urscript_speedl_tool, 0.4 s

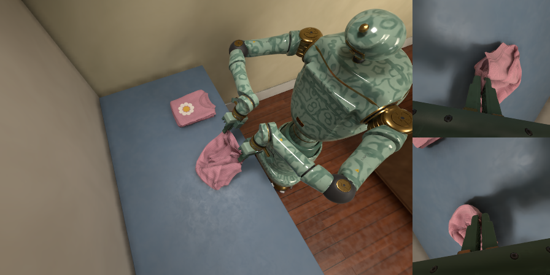R 81 852 477, -40 90 -16, 84 43 35, 5. L 147 854 325, -38 91 -17, -83 -42 -36, 5. Base. Camera 971, -2 89 46, 100 2 0

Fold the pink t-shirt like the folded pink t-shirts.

speedl(in_tool([-0.002, 0.102, 0.016, 0.07, 0.00, 0.01]), a=5) # right
rq_move(241) # right
speedl(in_tool([0.000, -0.100, 0.017, -0.07, 0.01, 0.00]), a=5) # left
rq_move(255) # left
set_base([0.000, 0.000, 0.000])
